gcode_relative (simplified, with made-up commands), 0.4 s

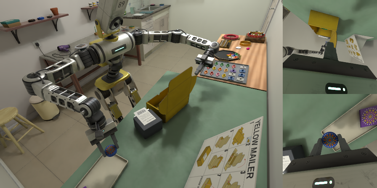R 507 -422 119, 34 -6 -94, -17 -99 0, 49. L 528 265 165, -4 -87 -50, 100 -5 0, 0. Base. Camera 875 -536 672, -59 52 -62, 72 69 -10

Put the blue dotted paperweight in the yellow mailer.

T1 G91 G1 X-24.0 Y88.3 Z-0.7 A0.0 B0.0 C0.0 S39.3
T2 G91 G1 X0.0 Y0.0 Z0.0 A0.0 B0.0 C0.0 S0.1
